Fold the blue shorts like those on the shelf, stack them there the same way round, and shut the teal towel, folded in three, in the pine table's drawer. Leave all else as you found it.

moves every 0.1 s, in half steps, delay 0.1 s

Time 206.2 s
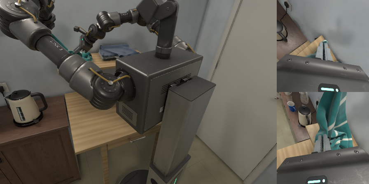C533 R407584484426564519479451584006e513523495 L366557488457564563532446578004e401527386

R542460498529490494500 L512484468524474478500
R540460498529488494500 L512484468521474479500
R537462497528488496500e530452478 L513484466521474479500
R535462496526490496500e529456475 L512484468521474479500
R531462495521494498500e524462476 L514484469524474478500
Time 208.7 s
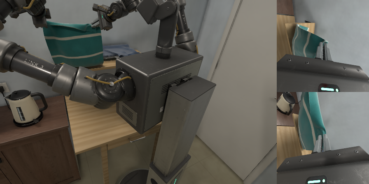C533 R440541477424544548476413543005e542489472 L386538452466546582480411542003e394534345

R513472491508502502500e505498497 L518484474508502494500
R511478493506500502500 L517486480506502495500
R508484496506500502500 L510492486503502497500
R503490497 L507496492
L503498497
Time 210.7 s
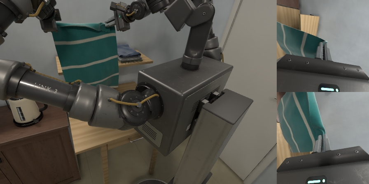C533 R463536454425541552478410538005e565489448 L410536426469543585479410538003e414535319

R506498500 L506498502 B480501450
R519492491 L519490493 B476501439
R521490492 B474501436
B477501442
L494504505 B482501453
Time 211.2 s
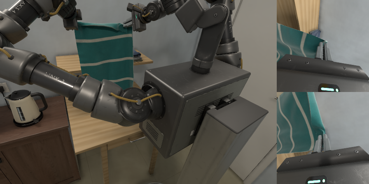C533 R492535462436540566487410542005e589489436 L435535445486543589487410541003e415535340

B489500472
R486504504 L486506504
R492502498 L493500496
hold
hold
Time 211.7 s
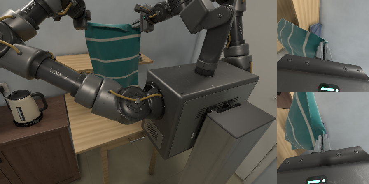C533 R496536464440540569488410543005e594489433 L438536450491543590489410542003e415535345

hold
hold
hold
hold
hold
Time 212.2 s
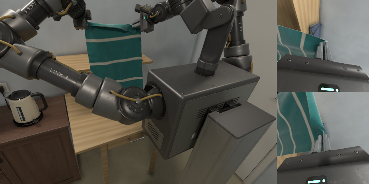C533 R497536464440540569489410543005e593489433 L438536450491543590489410542003e415535345

hold
hold
hold
hold
R500506500e500506500 L500506500e500506500
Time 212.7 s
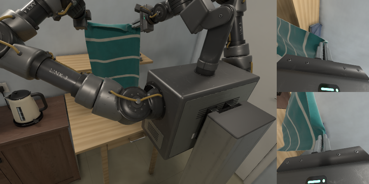C533 R497536463440540569489410543005e593489433 L439535449491543590489410542003e415535345

R500518500e500518500 L500518500e500518500
R500532500e500532500 L500532500e500532500
R500542500e500542500 L500542500e500542500
R500552500e497548501 L500552500e498550499
R500558500e495550503 L500558500e496554499
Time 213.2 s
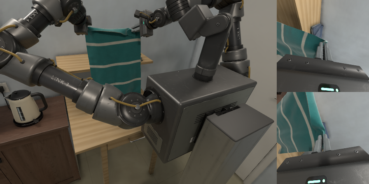C533 R497544463440540569489410543005e593496433 L438543450491543590489410542003e415543344

R500554500e497548501 L500554500e498552499
R500550500e500548500 L501548498e500548500
R503546499e503548499 L503544499e500546500
R503546499e500548500 L503546499e500546500
R503544499e502546501 L502544501e500546500
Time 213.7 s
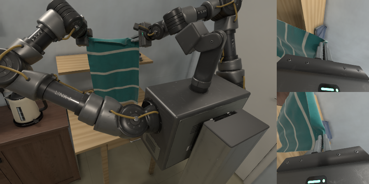C533 R497556463440540569489410543005e593508433 L439556449491543590489410542003e415555344

R500546500e500546500 L500546500e500546500
R500548500e500546500 L500546500e500548500
R500546500e500546500 L500546500e500546500
R502544501e502546501 L500544500e500546500
R502544501e503546499 L502544501e500544500
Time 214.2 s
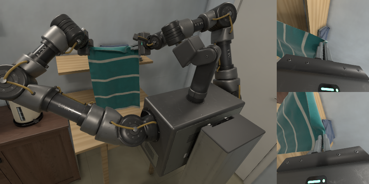C533 R497567463440540569489410543005e593519433 L438567450491543590489410542003e415566344

R502546501e500546500 L503546499e500546500
R500546500e500546500 L503546499e500546500
R500544500e500546500 L500544500e500546500
R501546498e500546500 L500544500e500546500
R501542498e503546499 L500542500e500544500
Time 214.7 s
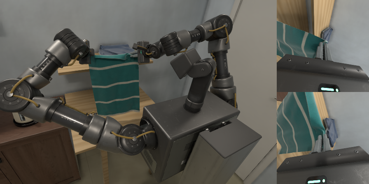C533 R497578463440540569489410543005e593530433 L438578450491543590489410542003e415577344

R502536501e505544497 L501536498e502542501
R502522501e506534495 L500522500e504530501
hold
L502502501
hold
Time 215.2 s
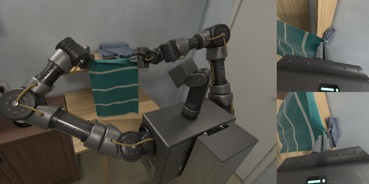C533 R497583464440540569489410543005e594536432 L438583450491543590489410542003e415583345

hold
hold
R513502500498500499500 L514500494498500499500e507486498
R530502497494498498500 L533500487494498498500e514468494
R554500496490496497500 L559498479490496497500e528444492
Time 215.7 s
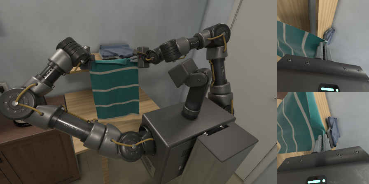C533 R498584463440542568488411544005e596536433 L440583449491544589488411543003e416580344

R571500495487494496500 L575498475487496496500e540428492
R583502496485494493500 L589498471483494495500e552412489
R587504496483494493500 L592500468481494494500e559412493
R584506493481494492500 L588502465481494492500e560420502
R580508491481494492500e587520537 L585502463481494492500
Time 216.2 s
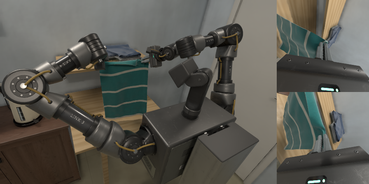C533 R517584463439552560481417553005e616536440 L460583442489555583482417553003e428562343

R576508490481494492500e576526545 L582502467481494492500
R572512491481494492500e572528539 L579502468480494492500e558442508
R568512490481494492500 L573502468480494492500e561442498
R565512487481494492500 L569500465481494494500e559450497
R560510481481494492500 L564500463481494494500e552460501
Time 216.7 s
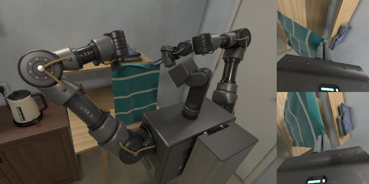C533 R534587461440564548473428564005e634542448 L479583435489568573473428563003e442548344

R554512481481494492500 L559502464481494492500e546466506
R547514483481494492500 L550502467480494492500
R541516481481494492500 L546504468481494492500
R536516478481494492500 L540502464481494492500
R531516474482494490500 L535502463481494492500
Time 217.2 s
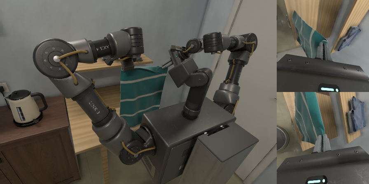C533 R546590456442574534466439572005e645547451 L491584427490578561466439572003e451541346

R525514472482494490500 L528504463481494492500
R520516470483496493500 L522506463483496493500
R515520471485498493500 L518512464485498493500
R513524471485500493500 L517518465485500493500
R513526471485500493500 L517524465485500493500
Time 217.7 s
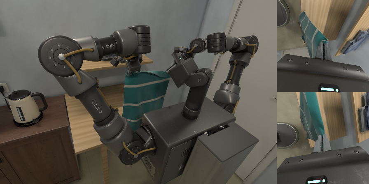C533 R551594450446581523460452578005e648549453 L497586419493586551460451578003e454540345

R513526473487500494500 L514528469487500494500
R512526474489500495500 L513530471487500494500e490506497
R512526476489500495500 L512528476489500495500
R508520481491500495500 L508524480491500495500
R506514487493500496500 L505516485493500496500
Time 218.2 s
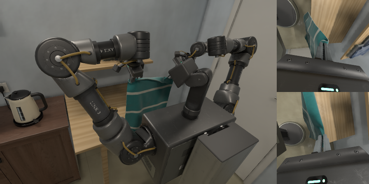C533 R554600444450585515458461582005e648551455 L501592412497590543458460582003e452541345

R504508493 L502510492
R501504496
hold
hold
hold
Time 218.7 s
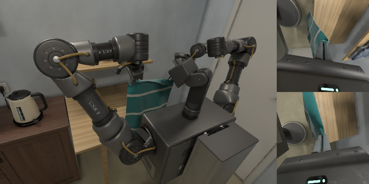C533 R554601443451586514458463582005e648551455 L501594411499591541458462582003e451542346

hold
hold
hold
hold
hold
